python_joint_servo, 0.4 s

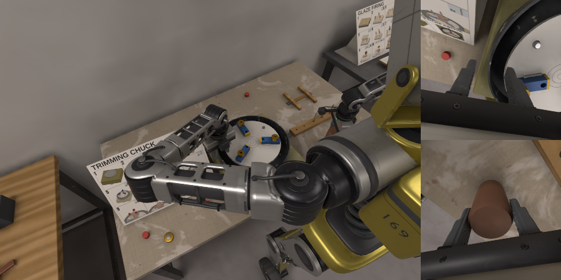R joints 76 62 -122 120 -122 57 9, 293 -262 81, 0 0 -100, 87 -49 0, 58. L joints 83 57 -103 114 -102 74 65, 385 234 190, 1 0 -100, 10 -100 0, 46. Torso joints 472. Base. Camera -45 385 895, 57 -16 -80, -42 -90 -12
right.servo_j([1.318, 1.079, -2.131, 2.090, -2.135, 0.989, 0.163])
right.gripper.move(0.058)
left.servo_j([1.453, 0.994, -1.805, 1.995, -1.778, 1.294, 1.135])
left.gripper.move(0.046)
torso.move(0.472)
base.move(0.000, 0.000, 0.000)

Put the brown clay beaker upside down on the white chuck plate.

right.servo_j([1.450, 1.186, -2.068, 2.241, -2.012, 1.138, 0.108])
right.gripper.move(0.053)
left.servo_j([1.390, 1.321, -1.841, 2.132, -1.862, 1.227, 1.086])
